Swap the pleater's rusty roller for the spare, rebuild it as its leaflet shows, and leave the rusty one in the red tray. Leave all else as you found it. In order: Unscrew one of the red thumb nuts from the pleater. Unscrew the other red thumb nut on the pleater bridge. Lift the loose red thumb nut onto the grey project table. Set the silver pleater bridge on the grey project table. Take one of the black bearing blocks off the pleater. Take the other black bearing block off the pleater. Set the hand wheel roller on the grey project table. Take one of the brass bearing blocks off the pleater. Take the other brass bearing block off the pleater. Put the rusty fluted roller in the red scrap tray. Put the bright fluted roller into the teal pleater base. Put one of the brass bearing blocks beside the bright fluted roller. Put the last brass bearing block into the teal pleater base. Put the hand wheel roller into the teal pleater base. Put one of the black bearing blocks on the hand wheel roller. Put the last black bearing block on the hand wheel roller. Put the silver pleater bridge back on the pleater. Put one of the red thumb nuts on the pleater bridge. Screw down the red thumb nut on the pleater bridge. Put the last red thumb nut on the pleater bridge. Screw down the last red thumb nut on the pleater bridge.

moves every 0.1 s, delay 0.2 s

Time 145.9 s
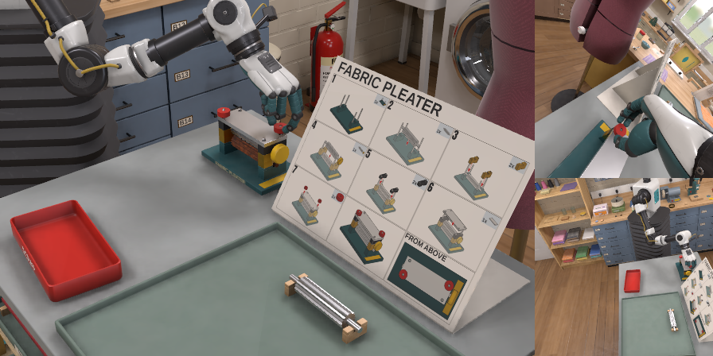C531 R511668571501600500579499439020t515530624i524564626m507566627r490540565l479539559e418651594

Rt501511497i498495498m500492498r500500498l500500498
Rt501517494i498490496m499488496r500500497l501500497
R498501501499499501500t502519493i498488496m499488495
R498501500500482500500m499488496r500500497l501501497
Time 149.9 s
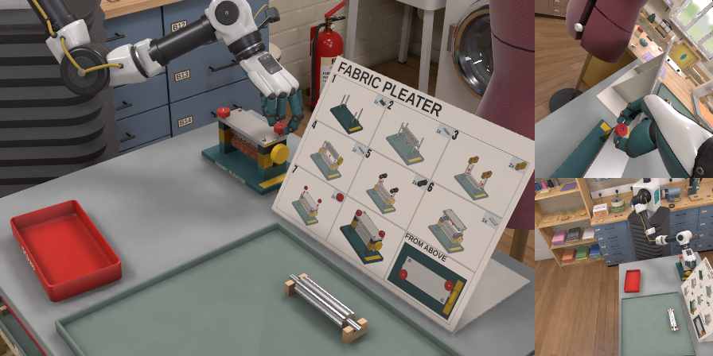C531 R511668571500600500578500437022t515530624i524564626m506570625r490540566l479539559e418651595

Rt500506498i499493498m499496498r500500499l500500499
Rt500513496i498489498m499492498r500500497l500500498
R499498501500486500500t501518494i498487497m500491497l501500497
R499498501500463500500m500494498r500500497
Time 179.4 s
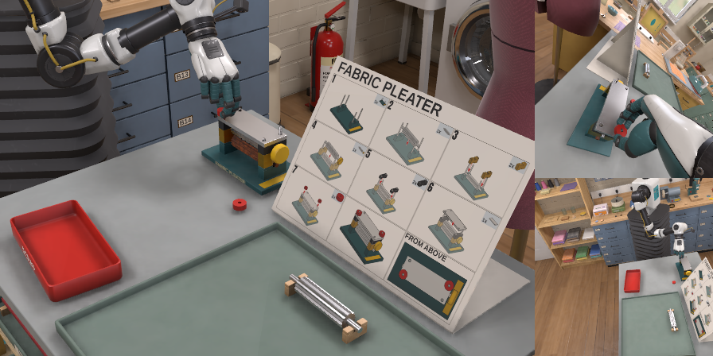C531 R484669589500600500566500425016t517530624i524561625m505562625r490540561l479540555e396656613

R499499500500447500500r500501497l500501498
R499499500501448500500m500491496l500501498
R499499500501449500500
R499499500501450500500t498519494i499490497r499501499l500501499
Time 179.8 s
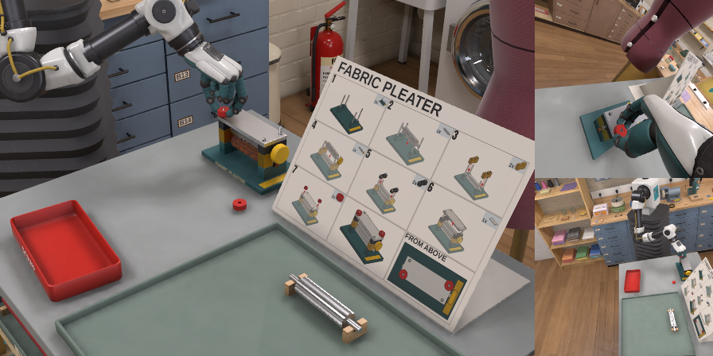C531 R484669589500600499599500486017t517530624i523561625m506562625r490541558l479540553e387653591

R499499500501451500500
R499499499501452500500
R500499499500452500500t499517494r500501499l500500499
R501499499500452500500
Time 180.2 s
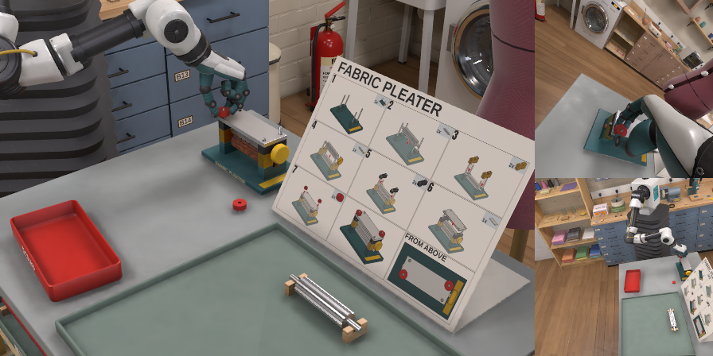C531 R483669589500600499583501556017t516531624i524561626m506563625r490542557l478542552e386637564

R501499499501451500500
R501499499500447500500
R501498500500445500500
R501498501500464501500
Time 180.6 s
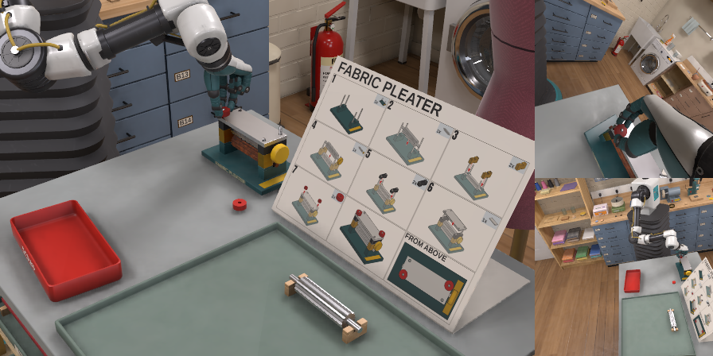C531 R483669588501600500515500599017t516531624i524561626m506563625r490542556l478541551e405634568

R501498501500486501500t499513496i498493497m500492497
Rt500505499i499498499m500498499
R500498500499504500500t500499500i500501500m500501500
R500498500499526500500t500497500i500503500m500503500
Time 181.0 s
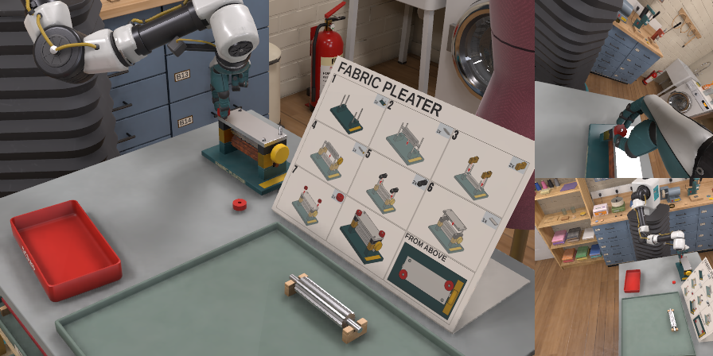C531 R483669588500600501482500598017t516530624i524561625m506563625r490542556l478541551e414635575

R500497500499547500500t500495500i500505500m500505500
R499496500500553500500t499494500i500509500m500506500r500500503l500499504
R499495501501551499500t499497500i499508500r500499504l500499503
R499496502501549499500i500504500m500502500r500498507l501498505
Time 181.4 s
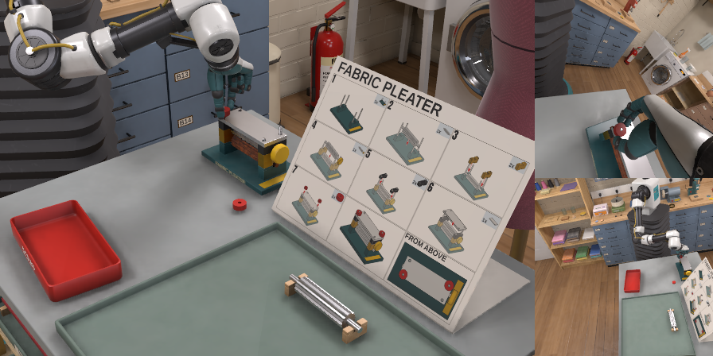C531 R483669588499600499536501593029t516525624i524568625m506568625r490542557l478541552e400633564

R499497503500548499500i500499500r500500504l500500503
R500498503500549499500i500498500r500500504l500501503
R501499503500550499500r500500502l500500502
R501499502500550500500r500500502
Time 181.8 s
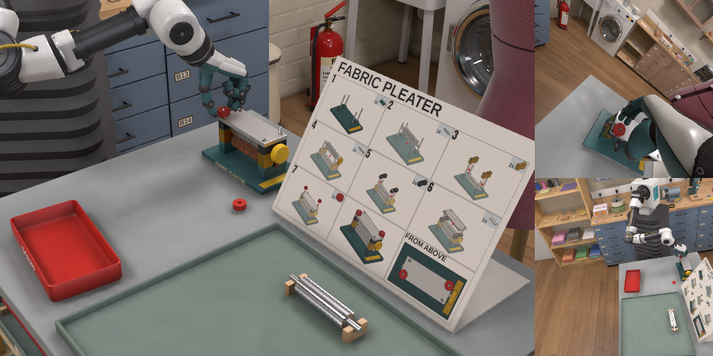C531 R483668588500600500584501554032t515524624i524571626m506570625r490541562l478540556e388633560

R500499501500551500500r500500502
R500499501499552500500l501500501
R501499502499552501500r500499501
R501499502499554501500
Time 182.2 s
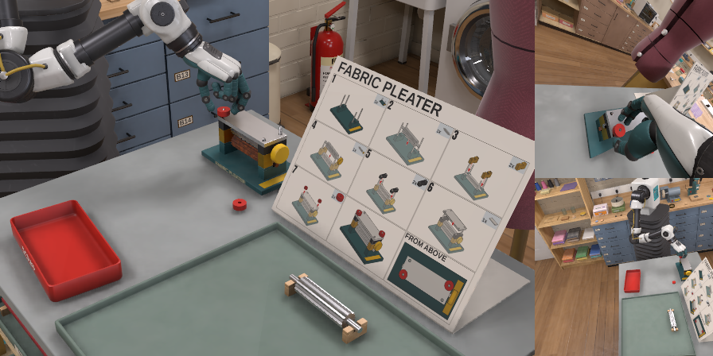C531 R483668588501600501597499474032t515524624i524571626m506570625r490541565l478540558e386653590

R500499502499555501500l500499501
R500500502499557501500
R500500502499555501500t500505500i500494500m500494500
R500501502499535501500t500501500i500498500m500499500
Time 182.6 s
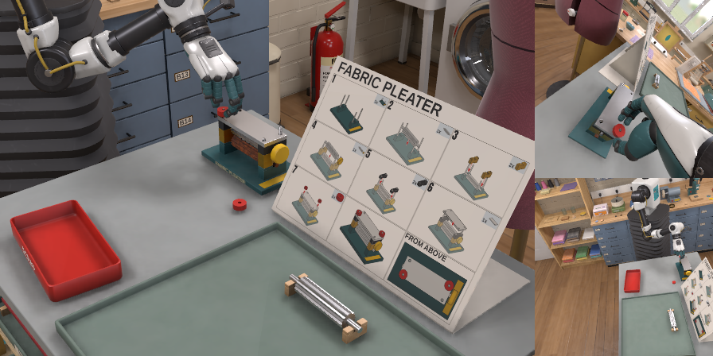C531 R483668589501600501548500412032t515524624i524570626m506570625r490540566l479539559e400655617

R500502501499514501500t500507499i499496499m500496499r500500499l501500499
Rt500503500i500494500m500495500r500500501l501500500
Ri500495500m500495500r500500501
Rt500497500i500496500m500496500
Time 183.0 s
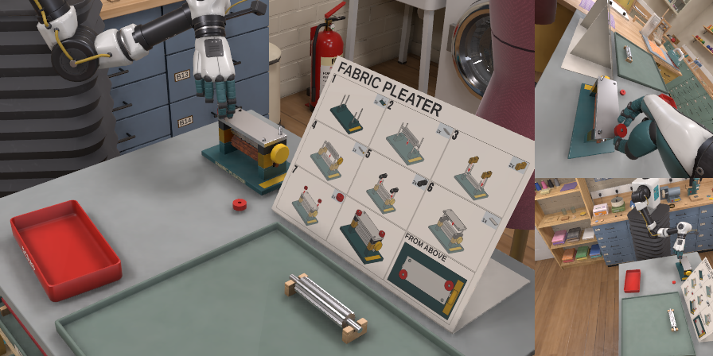C531 R484669589500600500518500402024t515528624i523566625m506567625r490540566l479539559e406653621

Rt500502499i500498499m500499499r500500499
Rt500511497i499495498m500496498r500500497l500501498
Rt501518495i499492497m499492496l500500497
R499498502t501518495i499491497m499491496r500500497
R498498502r500500497l501500498
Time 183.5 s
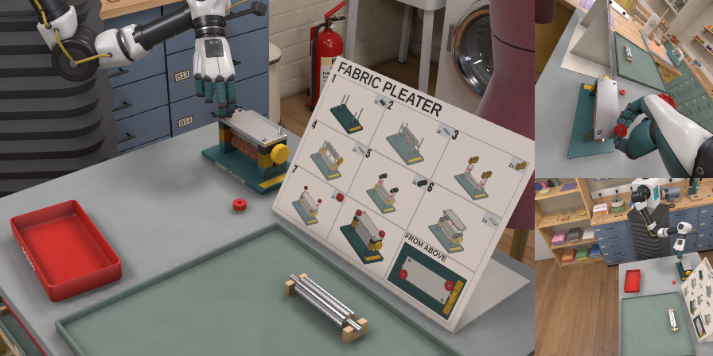C531 R484669589500600500518500402018t516530623i524562625m506563625r490540564l479539558e406653622

Ri498490497r500500497l501501498
Rr500500497l501501498
Rm500491497r500500497l500500498
hold
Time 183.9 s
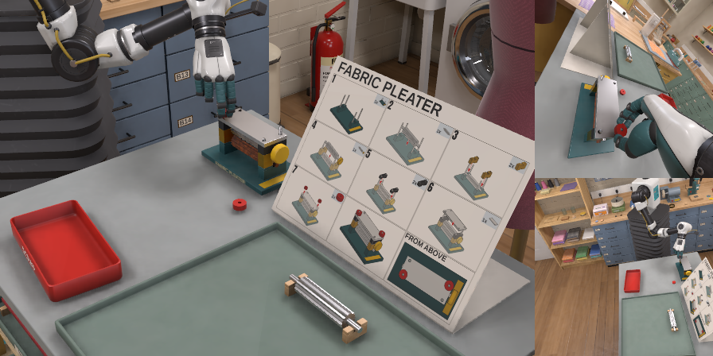C531 R484669589500600500518500402017t516530623i524562625m506563625r490540561l479540555e406653622

R498498502500487500500r500501497l500500498
R498498501500463500500
R498498501500446500500
R498498501500441500500r499501499l500501499
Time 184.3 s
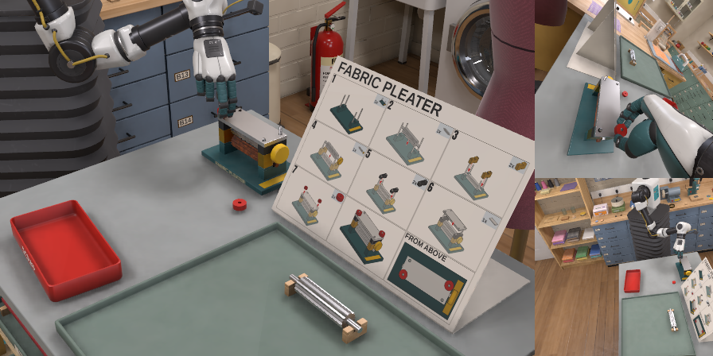C531 R484669589500600500532500405017t516531623i524562625m506563625r491540558l479540553e404654621

R498498500500442500500
R498498501500445499500
R499498501500448499500r500501499l500501499
R499498501501449500500
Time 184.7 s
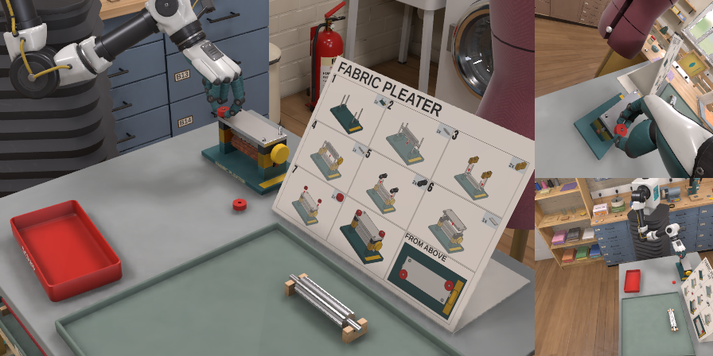C531 R483669589500600499595500469017t516530624i524562625m506563625r490541557l478541552e387654595

R499498501501448500500
R499498501501449500500
R499498501501451500500
R499498501501451500500
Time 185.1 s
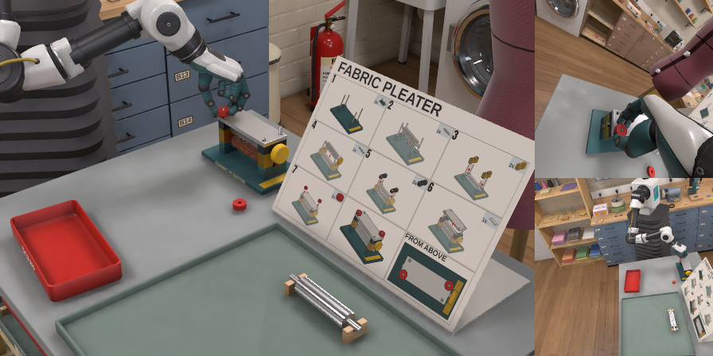C531 R483669589500600499594500534017t516530624i524562625m506563625r490542556l478542551e384642571

R500498500501451500500
R500498500501451500500
R500498501500448500500
R500498501500444500500t499516495r500501500
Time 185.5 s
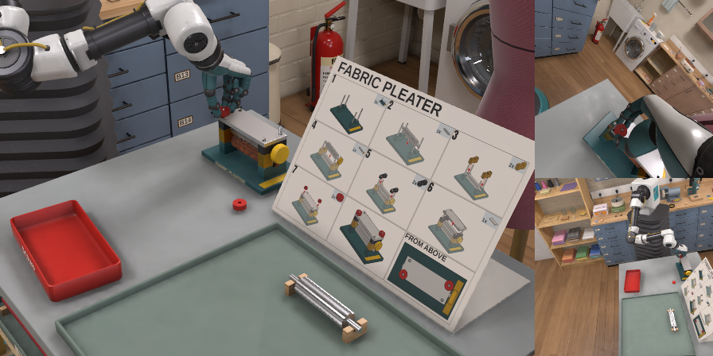C531 R483669588500600500541500591017t516530624i524562625m506563625r490542556l478542551e398633563

R500498501501455500500
R500498501501478501500i499491497
Rt500508498i499496499m500496499
R499498501499500500500t501500500i500501500m500501500r500499500
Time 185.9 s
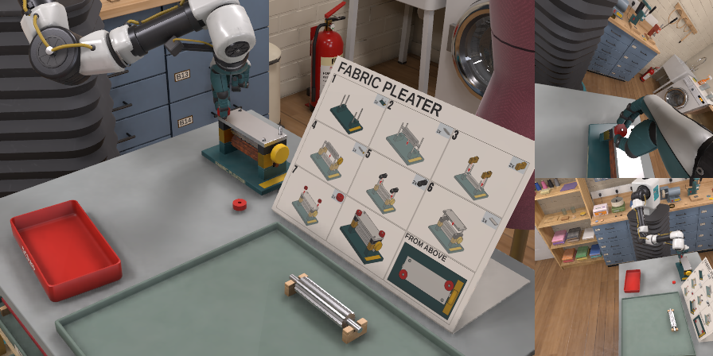C531 R483669588500600501484500599017t516530624i524562625m506563625r490543556l478542551e413635573

R499497501499516500500t500498500i500503500m500503500
R499497501499539500500t500496500i500504500m500504500
R499496501500551500500t500495500i500507500m500506500r500499502l500499502
R498495501501552499500t499496500i500507500r500499504l500499503
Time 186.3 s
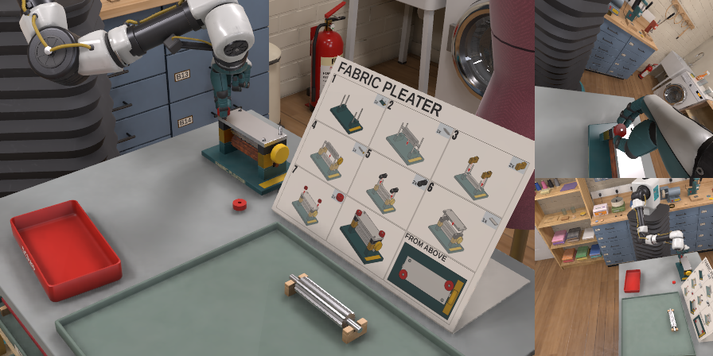C531 R484669588499600499510501600023t516527624i524565625m506566625r490542556l478542551e407635569

R498496502500550499500i500504500l501497504
R499497502500549499500i500501500r500499506l501499505
R500498503500548499500
R500499503500549499500r500500504l500500503
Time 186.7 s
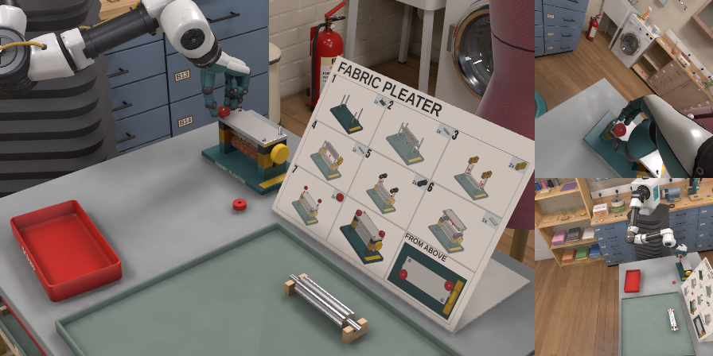C531 R483668588499600499568501573032t515524624i524571625m506570625r490541560l479539555e393632560

R501499502500550499500r500500502
R501499502500551500500r500500502l500500502
R500498502499551500500
R500499502499551501500
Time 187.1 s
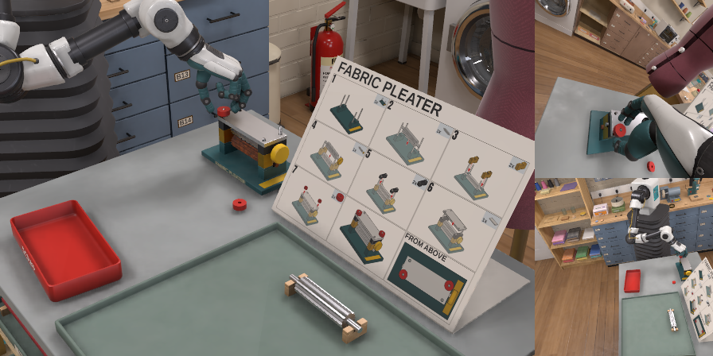C531 R483668589500600501600500500032t515524624i524571625m506570625r490540565l479539559e384648579

R500500501499553501500
R500500501499554501500
R500500502499556501500
R500500502499558502500i500499500m500499500
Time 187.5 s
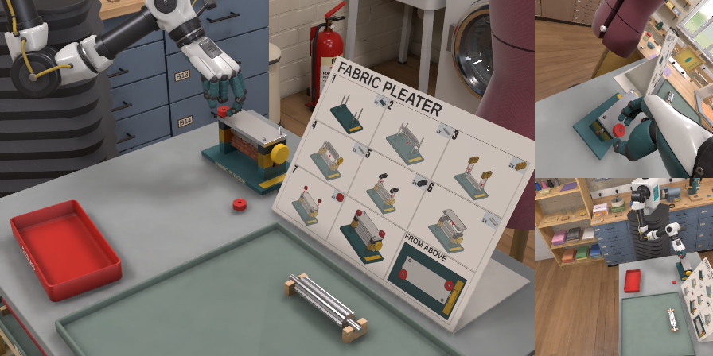C531 R483668589501600501578500438032t515523624i524571625m506570625r490540566l478539560e391656604

R500500502499544501500t500511500i500489500m500489500
R500501502499521501500t500503500i500499500m500498500
R499502501499506501500t501510498i499495499m500495498r500500498l500500498
Rt501500500i500498500m500498499r499500500l501500500
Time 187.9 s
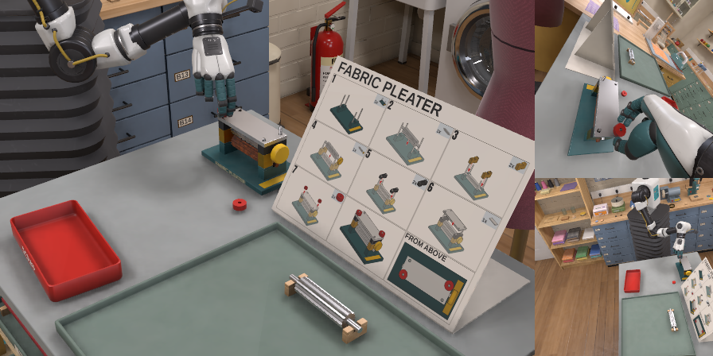C531 R483669589501600500519500402021t515529624i524565626m506565626r490540566l478539560e406654621

Rt501507499i499494499m500494499r500500499l501500499
Rt501514496i499491498m499491498r500500497l500500498
Rt501519494i499490497m499490496l500500497
R499499502500484500500r500500497
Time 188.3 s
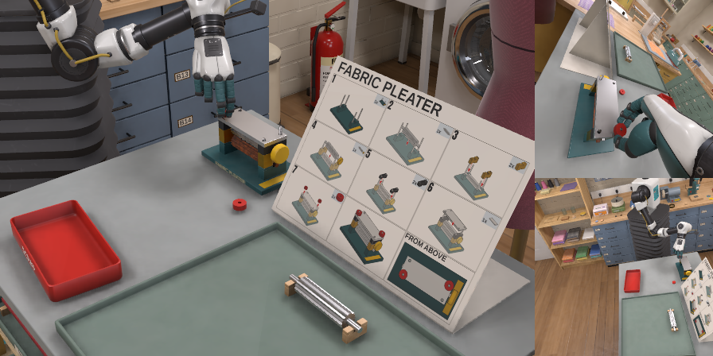C531 R483669589500600500518500402019t516530624i524564625m507564625r490540565l479539559e406653622

R499499501500460500500m500490496r500500497l501501498
R498499501500445500500i498491497l501501498
R498498500500443500500r500500497l500501498
R499498500500443500500l500500498
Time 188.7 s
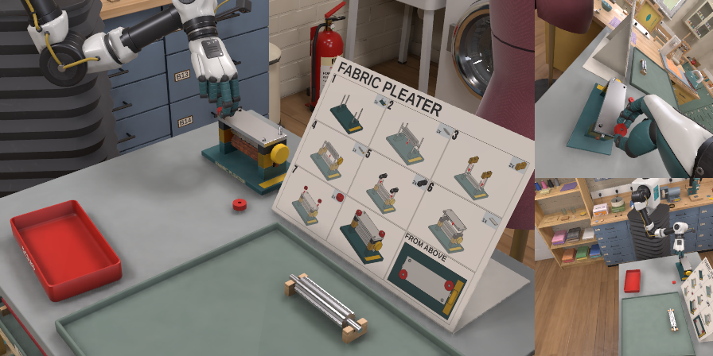C531 R483669589500600500561500421017t516531624i524563625m506563625r490540560l479540555e397656615

R499499501500446499500t500518494r500501497l500500498
R499499501501449499500
R499498501501449500500
R499498501501449501500t499518494r499501499l500501499
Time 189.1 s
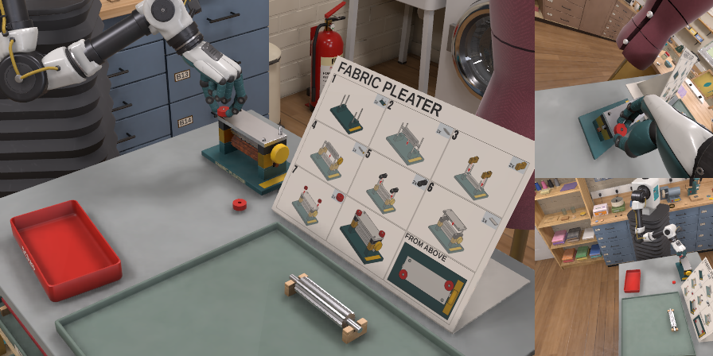C531 R483669589500600499598500480017t516531624i523563625m506563625r490541558l479540553e387654594

R500499501501450500500
R500499501501452500500
R500498501501452500500r500502499
R500499501501452500500
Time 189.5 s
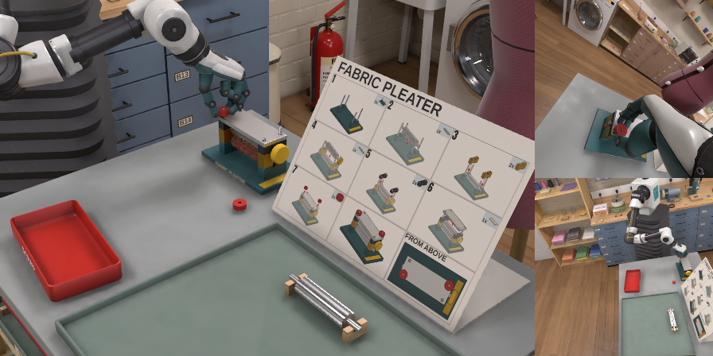C531 R483669588500600499580501559017t515531624i523563625m506563625r490542557l478541552e387635562

R500499501501451500500
R500499501500448501500
R501499501500444500500
R500498502500458500500
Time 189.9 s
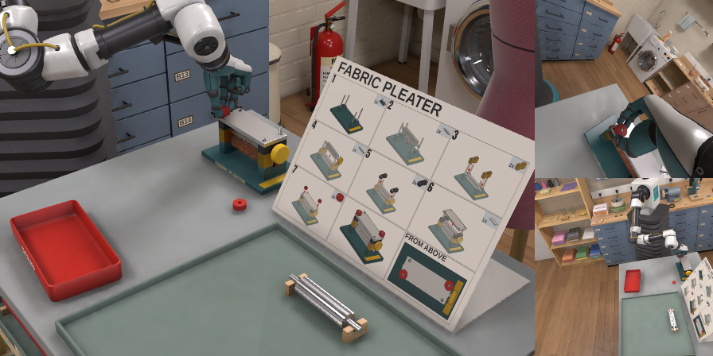C531 R483669588500600500530500595017t515531624i523563625m506563625r490543556l478542551e398633563

R500498502500481501500t501516495i499493498m500491497
Rt500508498i500497499m500496499
R499498501500502500500t499500500i500501500m500501500
R499498501499519500500t499498500i500503500m500503500
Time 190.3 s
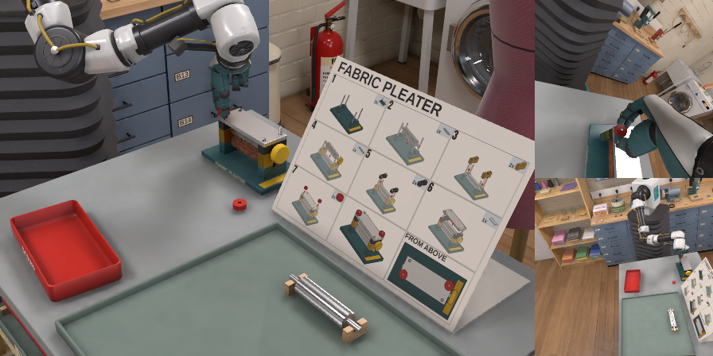C531 R483669588500600500482500598018t515530624i523562625m507563625r490543556l478542551e415635575

R499497501499542500500t500497500i500505500m500505500
R498496500500553499500t500496500i500506500m500506500r500499502l500499502
R498495500500551499500t500496500r500498506l500499503
R499496501500550499500r500499504
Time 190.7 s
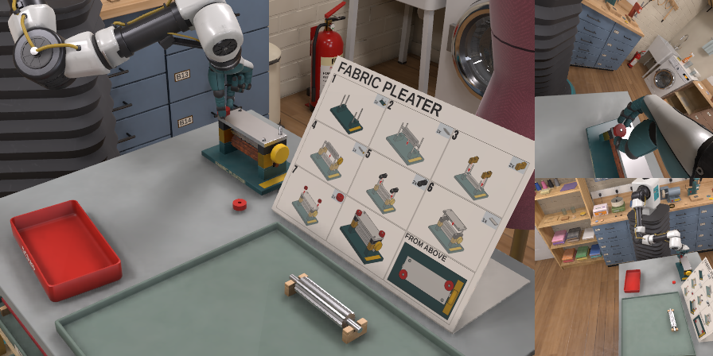C531 R483669588499600499521501598025t515527624i524566625m506567625r490543556l478541551e407635569

R500497503500549499500r500497504l501498503
R500498503500548499500r500498504l501498503
R501498503500549499500l501499503
R501498502500550499500
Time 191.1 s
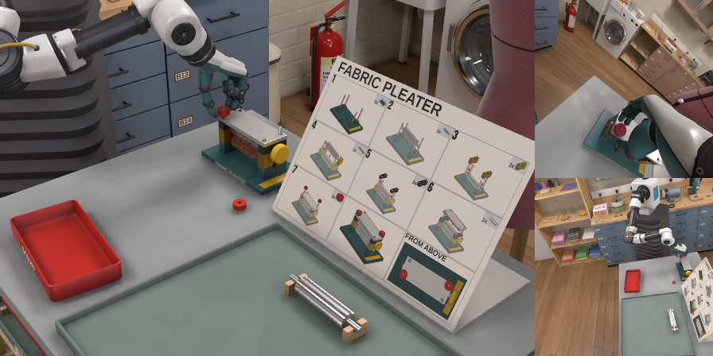C531 R483668588499600500586501551032t515523624i523570625m506570625r490539562l479539556e386635562

R501499501499551499500r500500502l500500502
R501498501499551500500r500501502
R500498501499551501500
R500499501499553501500l500500501
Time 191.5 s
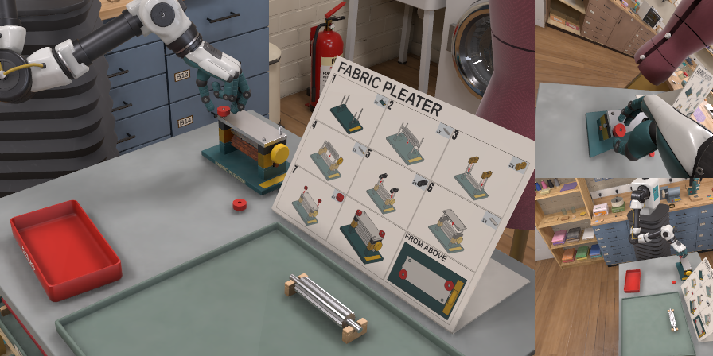C531 R483668589500600501598500480032t514523624i523570625m506570625r490540565l479539559e386652588

R500499502498554501500
R501499502498557501500
R501500502499559501500t501502500i500499500m500498500
R500500501499544500500t501509500i500492500m500492500
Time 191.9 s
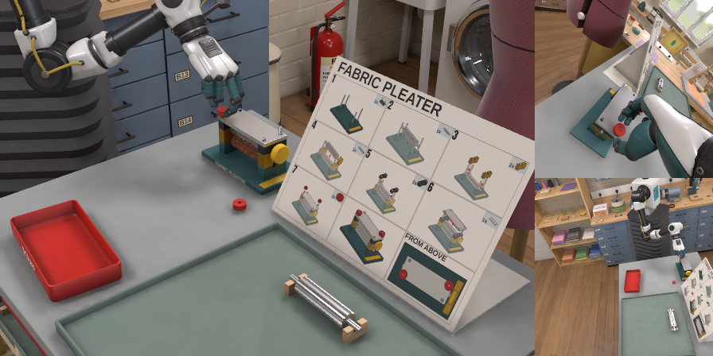C531 R483668589500600501563501422032t514523624i523570625m506570625r490540566l478539559e395656611

R500501501498520500500t501506499i500498500m500497499r500500499l501501499
Rt500504500i500496500m500495500r499500500l501500500
Rt500498500i500496500m500499500r500500501
Ri500496500m500501500r500500501
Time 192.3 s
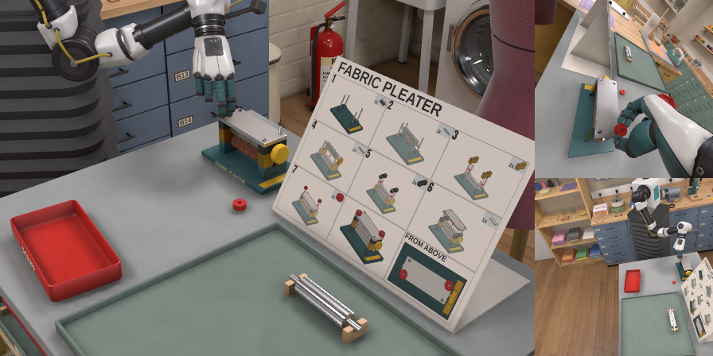C531 R483669589500600500517500402022t516529624i524566625m506566625r490540566l479539559e406653622

R499499501t500501500i500500499m500498500
R499499501500499500500t500510498i499497499m500494498r500500497l500501498
R499499501500482500500t501516496i499493498m499491497l500500497
R499499501500458500500t501515496r500500497
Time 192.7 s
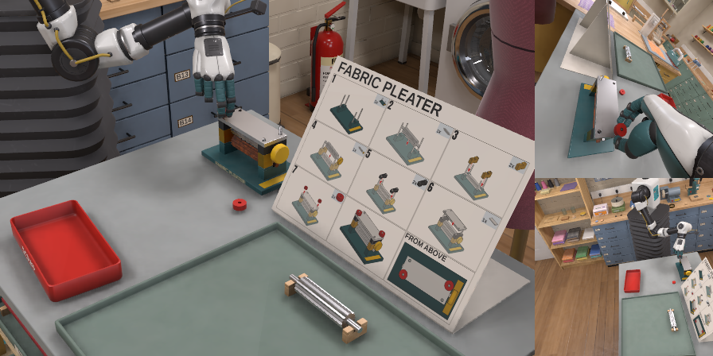C531 R483669589500600500518500402020t516530624i524564625m507565625r490540566l479539559e406653622

R498498500500444500500t501515495i499493498r500500497l501500497
R498498500500442500500t501517494i499492497m500491496r500500497
R499498500500445499500r500500497l501501498
R500498500500447499500r500500497l500500498
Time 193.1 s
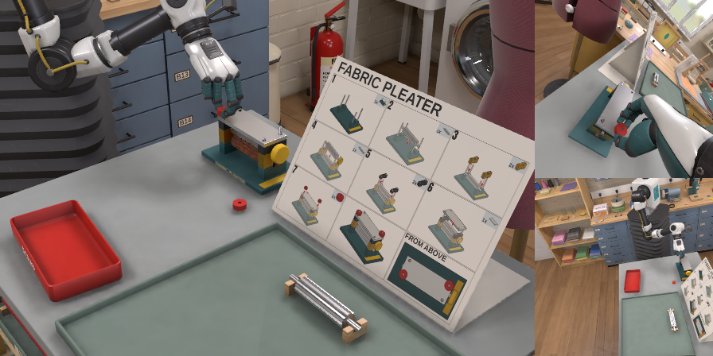C531 R483669589499600500578500438017t517531624i524563625m506564625r490540562l479539555e393656608

R500498501500449500500t499516495m500492497l500500498
R500498501501449500500r500501497l500500498
R500498501501450500500
R500498501501452500500
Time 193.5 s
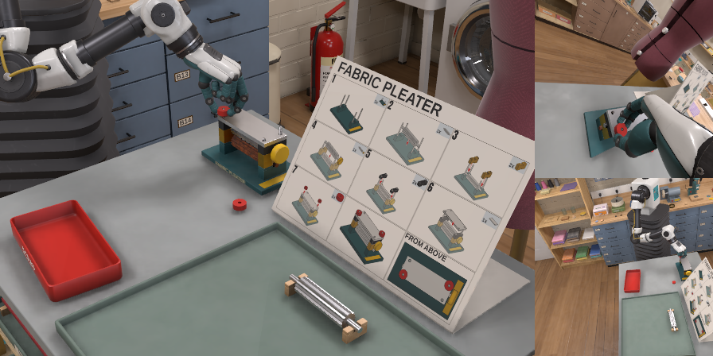C531 R483669589500600499599500511017t516531624i524563624m506564625r490540559l479540553e384646576

R500498501501452500500r500501499l500501499
R500498501501452500500
R500498500501452501500
R501498501501451501500t502517495r499501499l500501499
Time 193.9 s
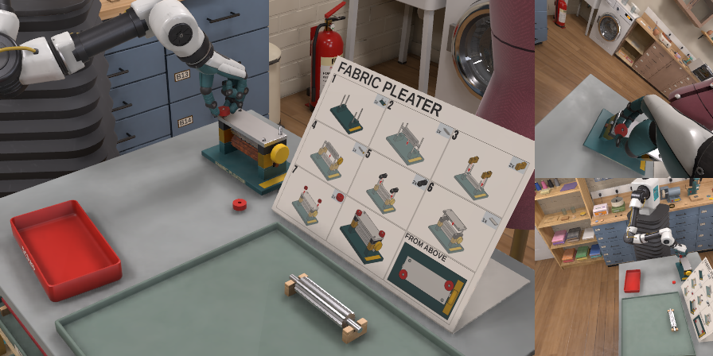C531 R483669588500600499574501567017t515531624i524563624m506564625r490541557l479540552e387634562

R501498501500448500500
R500498501500445500500
R500498502501459500500
Rt501514495i499494498m500493497r500501500
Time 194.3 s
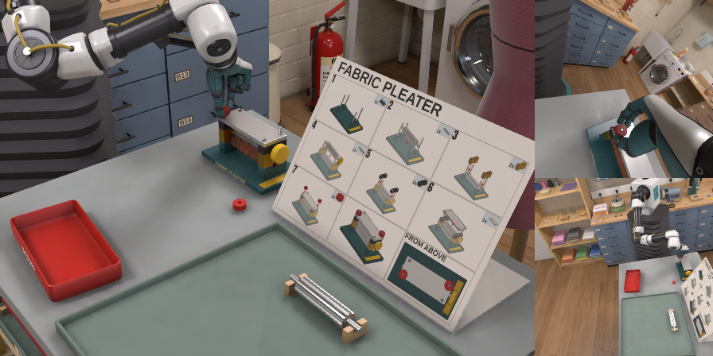C531 R483669588500600499508501600017t516531624i524562624m506564625r490542556l478541551e404634567

Rt500507498i499498499m500498499
R499498501499502500500t499500500i500501500m500501500r500499500
R499497501499521500500t499498500i500503500m500504500r500499500
R499496501499544500500t499496500i500505500m500505500
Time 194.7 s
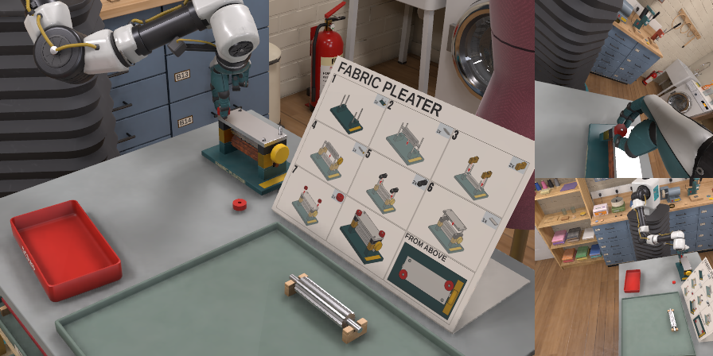C531 R483669588500600501482499598019t516530624i524563624m506563625r490543556l478541551e414635575

R498496501500553500500i500504500
R498496501500552500500t500497500m500503500r500500501l500500501
R499496501500550499500t500498500i500501501r500500503l501498503
R500497502500548499500t500498500i500501501r500499503l500499504
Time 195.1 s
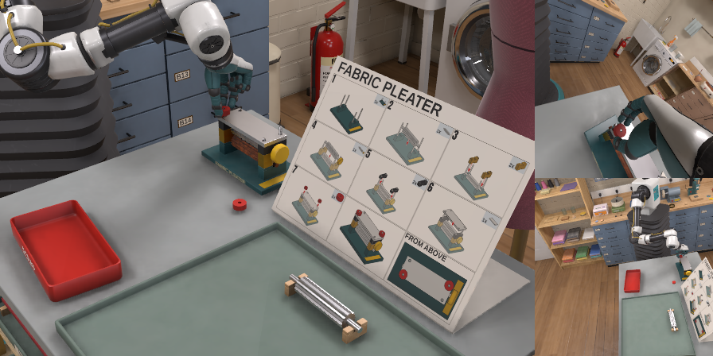C531 R483668588499600499541501591027t515526624i524568624m506569625r490542556l478541551e400633564

R500498502500548499500i500502500r500499507l501498504
R501499503500549499500i500501500l500499505
R501499502500551499500i500501500
R500499501499551499500r500500502l500501503
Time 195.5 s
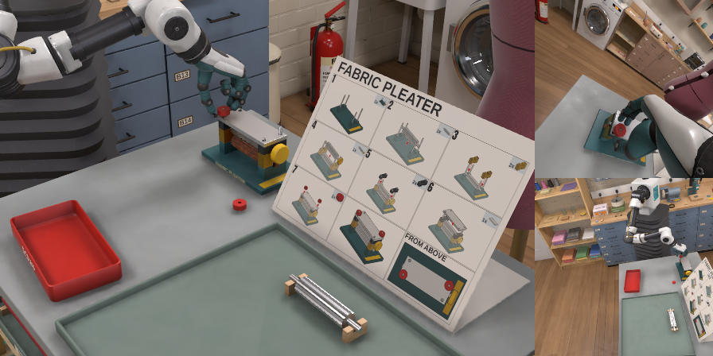C531 R483668588499600500591501542031t515524624i524569625m506570625r490541562l478539555e386635562

R500498501499552500500r500500502l501500502
R500498501499552501500
R501499501499553501500
R501499502498555501500
